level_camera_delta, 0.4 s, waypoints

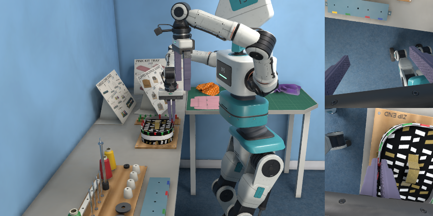R 25 662 1676, 1 100 0, -99 1 10, 7. L 63 327 1197, 0 100 0, -18 0 98, 128. Base. Camera 790, -1 34 94, 100 4 0

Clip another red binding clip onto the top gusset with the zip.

R500523500500500501493 B500500500
